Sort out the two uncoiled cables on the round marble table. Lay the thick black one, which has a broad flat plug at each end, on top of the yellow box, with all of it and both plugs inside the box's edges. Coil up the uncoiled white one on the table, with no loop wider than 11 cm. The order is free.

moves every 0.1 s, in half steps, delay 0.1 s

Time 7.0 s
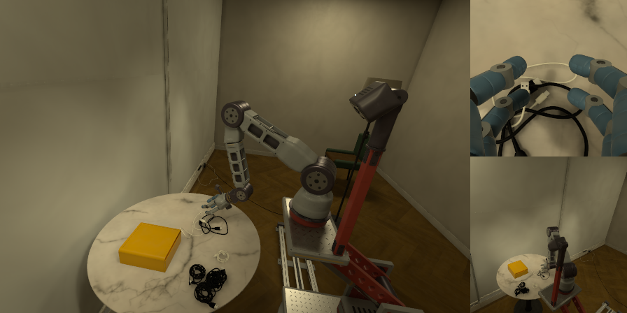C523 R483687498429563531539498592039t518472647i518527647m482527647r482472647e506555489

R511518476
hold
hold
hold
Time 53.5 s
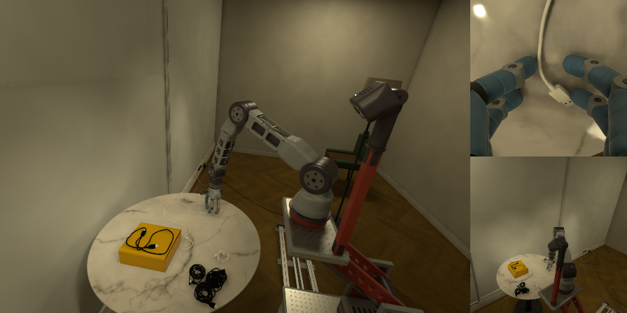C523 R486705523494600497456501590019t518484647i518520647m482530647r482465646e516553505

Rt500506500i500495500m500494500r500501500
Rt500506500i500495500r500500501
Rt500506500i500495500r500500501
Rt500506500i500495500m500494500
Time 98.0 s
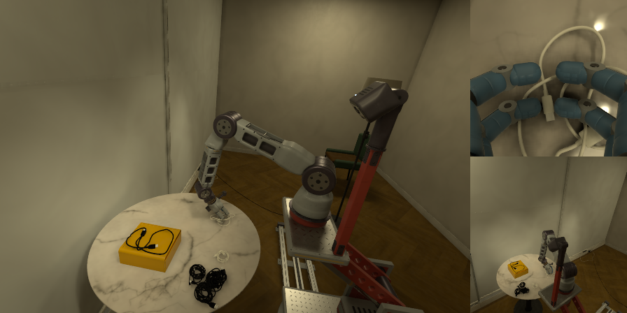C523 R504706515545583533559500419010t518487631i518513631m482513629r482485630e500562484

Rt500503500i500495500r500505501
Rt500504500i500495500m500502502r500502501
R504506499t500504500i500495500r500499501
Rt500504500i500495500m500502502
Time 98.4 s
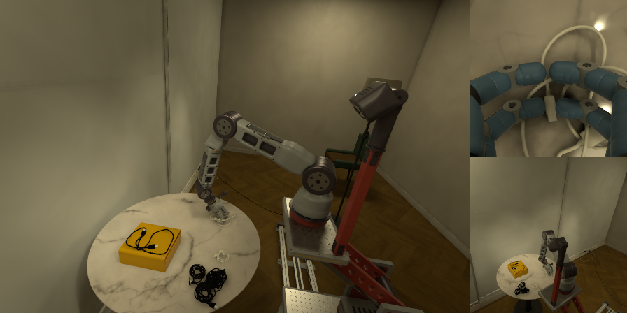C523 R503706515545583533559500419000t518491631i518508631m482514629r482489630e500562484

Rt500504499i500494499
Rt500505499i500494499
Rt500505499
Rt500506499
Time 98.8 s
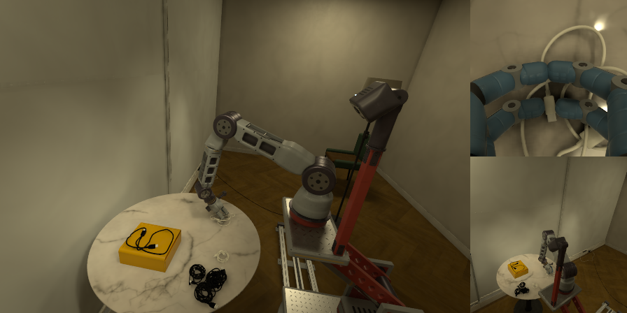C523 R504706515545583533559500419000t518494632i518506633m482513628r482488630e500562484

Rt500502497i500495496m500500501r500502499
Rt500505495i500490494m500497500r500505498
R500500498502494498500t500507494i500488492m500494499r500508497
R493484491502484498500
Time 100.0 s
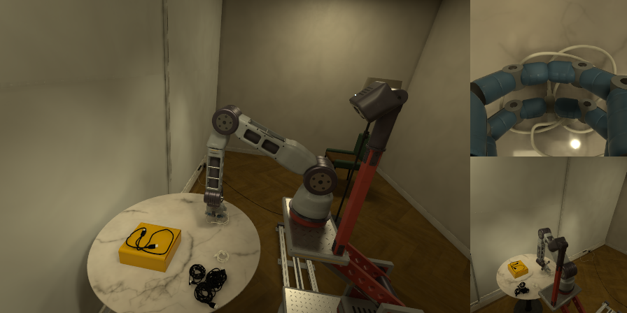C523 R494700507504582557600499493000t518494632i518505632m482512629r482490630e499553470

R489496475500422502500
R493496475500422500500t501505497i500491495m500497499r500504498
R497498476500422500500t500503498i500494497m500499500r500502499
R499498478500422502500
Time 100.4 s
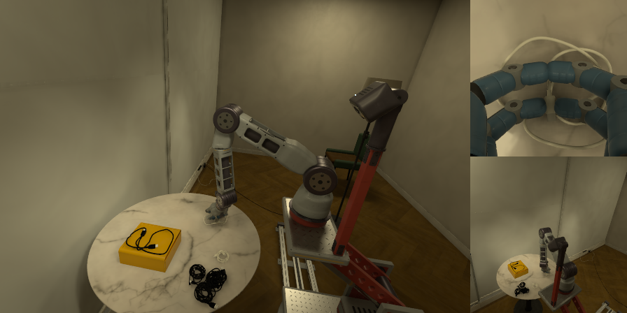C523 R491699502474582551589500545000t518494632i518505632m482513629r482490630e500552471

R501498478500422502500t500502497i500495496
R505500479500420502500
R507502481500420500500
R512504484500422500500i500496497
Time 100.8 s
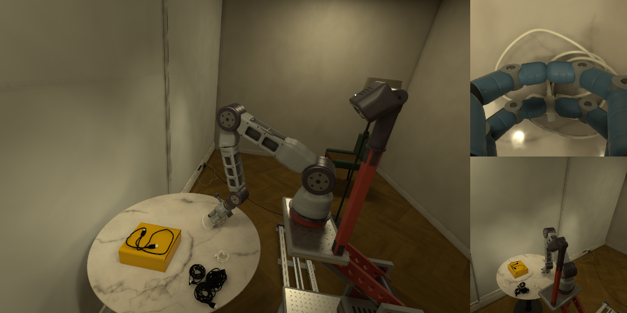C523 R491699496451582530553500585000t518493631i518505631m482513630r482490630e503554483

R512504486500422502500t500502498
R515506490500420502500
R517506492500420502500
R519508493500420500500i500497498
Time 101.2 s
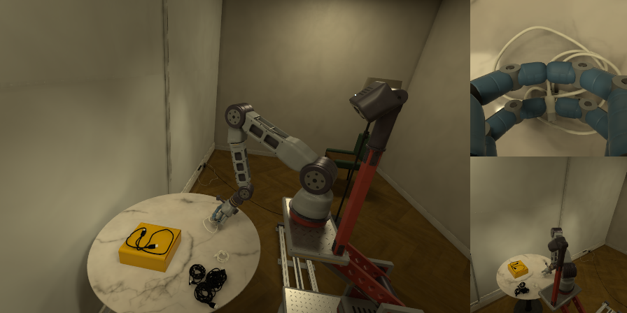C523 R494700491443582497495500600000t518493630i518505631m482513630r482490630e515555505

R518508498500434500500t500504498i500494496m500496498r500505497
R510506503500462500500t500506497i500491495m500494497r500507496
hold
Rt500506497i500491495
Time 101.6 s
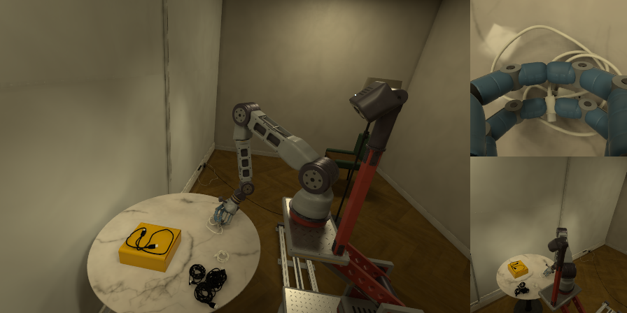C523 R497701490446582480465500594000t518493630i518505631m482513629r482490630e521555512

Rt500506497
Rt500507497i500490495
hold
hold
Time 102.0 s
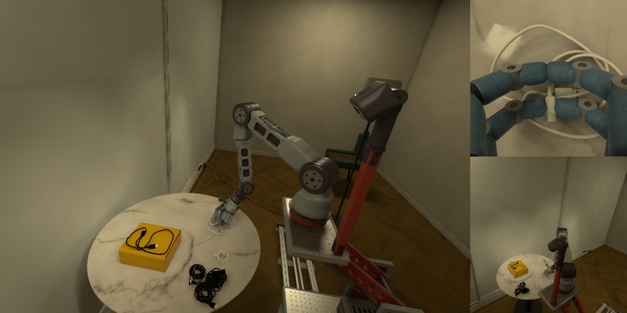C523 R497701490446582480465500594000t518494631i518505631m482513629r482490630e521555512

Ri500489494
Rt500503498i500494497m500499500r500502499
R500500500500498500500i500495497
R505510505500478500500
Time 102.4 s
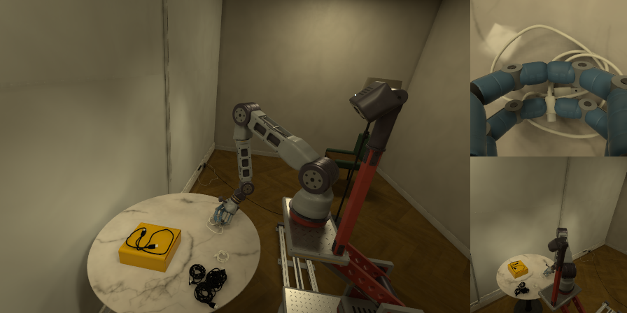C523 R497701490446582480465500594000t518494631i518505632m482513630r482490630e521555512

R512522511500454500500t500503498
R512520513500458500500t500502498i500495497
Rt500504497i500493495m500496498r500504497
R502502502500496500500t500506496i500490494m500494497r500506496
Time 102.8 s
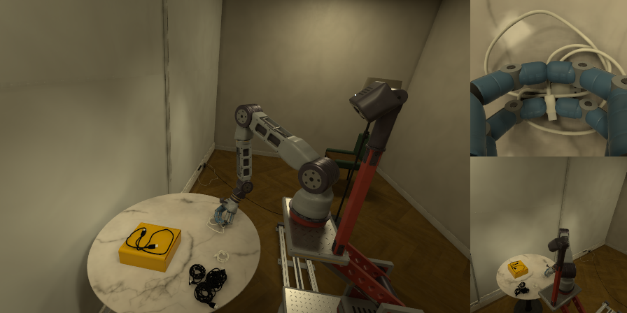C523 R499704492452582468444500583000t518493631i518505632m482513630r482490630e524557516

R500502500
Rt500507497r500506497
hold
hold
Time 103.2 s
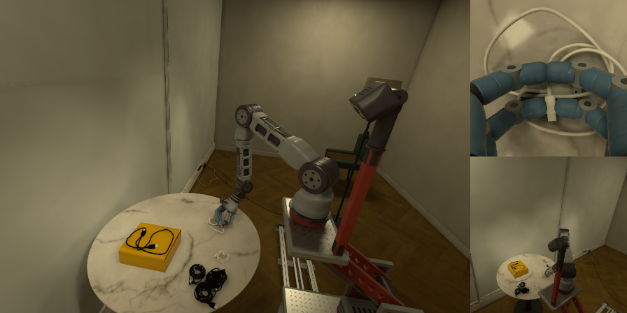C523 R499704492452582467444500583000t518494631i518505631m482513629r482490630e524558517

Rm500495498r500505498
Rt500500498i500498497m500498499r500501499
Rt500492499i500508499m500503501r500495500
Rt500488500i500513499m500505501r500492501
Rt500490500m500506501r500492501
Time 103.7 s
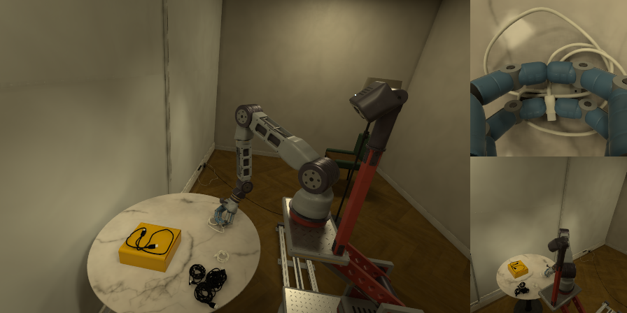C523 R499704492452582468444500583002t518490630i518508630m482514630r482488630e524558517

Rm500504501r500495501
hold
hold
hold
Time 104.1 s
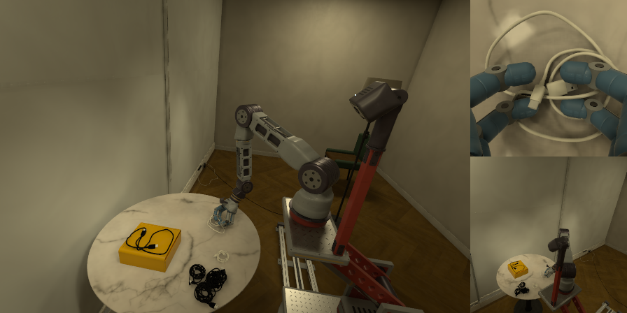C523 R499704492452582467444500583020t518482630i518518631m482518631r482482631e524558517

hold
hold
R500488500
R500472500
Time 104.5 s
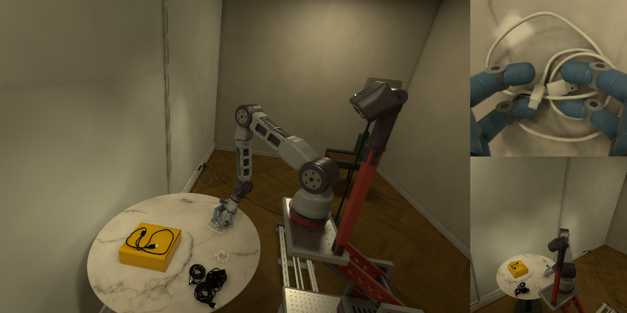C523 R499704492452582467444500583020t518482630i518518631m482518631r482482631e524557517

R498458498503502495500
R494454501507506489500
R489464508511516480500
R484480518514528472500
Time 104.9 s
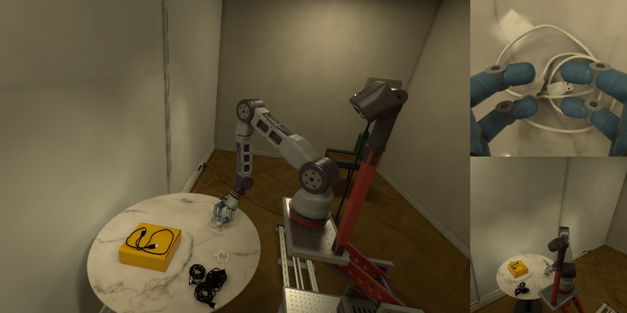C523 R498696492455585471446500584020t518482630i518518631m482518631r482482631e524546510

R484488518514536468500
R488484514514540468500
R490478503512542470500
R493472495510542472500
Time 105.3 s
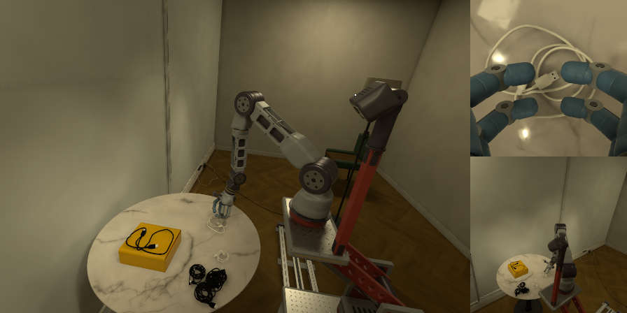C523 R496694496470595489469501595020t518482630i518518631m482518631r482482631e520538496

R498466484508544473500
R501466476507542475500
R501476480504528483500
hold
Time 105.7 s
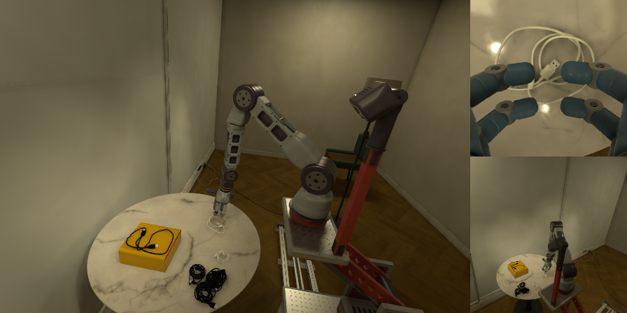C523 R496687493486599501498499600020t518482630i518518631m482518631r482482631e519530484

hold
hold
hold
Rt500496503i500503503m500503503r500497503
Rt500477511i500522512m500522512r500478512
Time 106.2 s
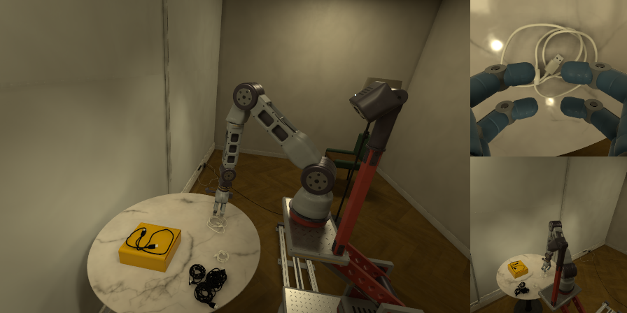C523 R496687493488599502500498600021t518481631i518519631m482519631r482481631e519530484

Rt500447510i500554512m500554512r500446512
Rt500433499i500573498m500573498r500427498
Rt500443488i500563486m500562486r500437486
Rt500469486r500464483
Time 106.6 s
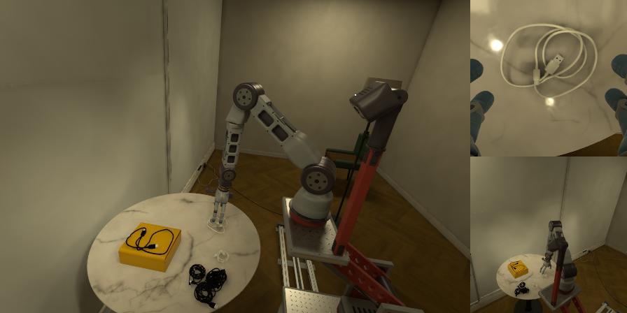C523 R496687493488599502500498600126t518422640i518579642m482579642r482421642e519530484

Rt500486490m500514490
hold
Rt500497498
R500514502500498498500t500505505i500496502m500496503r500503502
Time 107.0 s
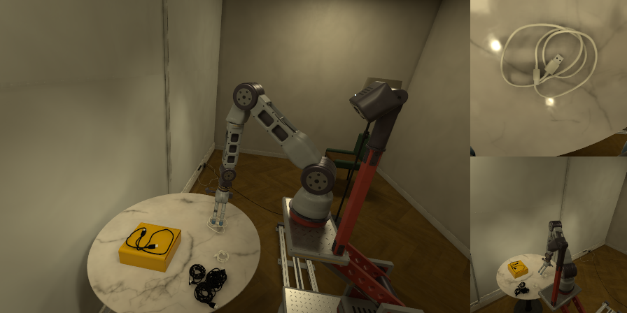C523 R496687493488599502500498600126t518400628i518602629m482601629r482400630e519530484

R504538501499496494500t500506506i500492505m500494504r500506504
R506558501497494492500t500505504i500489506
R504558501497494492500t500505504i500495503m500495503r500506503
R500552502499498494500t500505503i500496502m500495502r500505502
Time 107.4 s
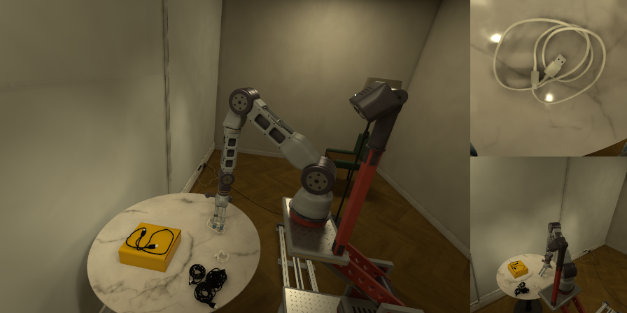C523 R497696493492600500496500600126t518406633i518592635m482595633r482406634e514539487

R498546500499500496500t500504503i500498501m500496502r500504502
R498538500500500498500t500499500i500500499m500501500r500501501
R498532502t500502502i500495503m500496503r500505504
R500522502t500500501i500499501m500498501r500500501
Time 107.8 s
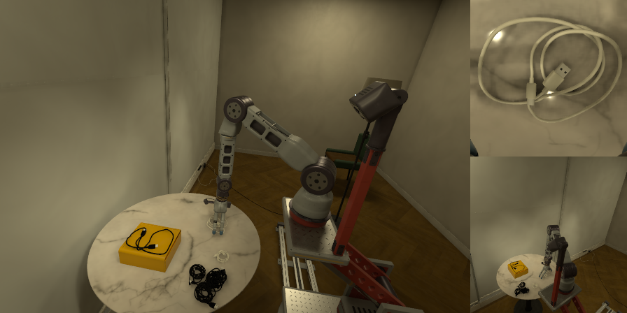C523 R497705493494600499496500600126t518409635i518591635m482593635r482409636e510547489

R500510500502500500500t500503501i500497502r500503502
Rt500500499i500501500r500499499
Rt500500499
Rt500499500
